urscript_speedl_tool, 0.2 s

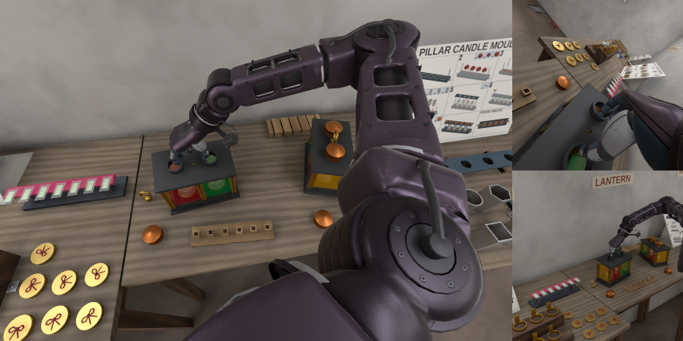R -156 430 328, -4 100 8, -96 -1 -28, 31, tips 12 9 104, 12 67 105, 6 38 53, -9 36 47, -18 36 42. Base. Head -40 55. Camera 580, 0 82 57, 100 0 0

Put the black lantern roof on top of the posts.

speedl(in_tool([-0.005, 0.001, 0.003, 0.00, 0.00, 0.00]), a=5)
rq_move(205)
set_thumb([0.000, 0.000, 0.000])
set_index([0.000, 0.000, 0.000])
set_middle([0.000, 0.000, 0.000])
set_ring([0.000, 0.000, 0.000])
set_little([0.000, 0.000, 0.000])
set_base([0.000, 0.000, 0.00])
set_head([0.00, 0.00])
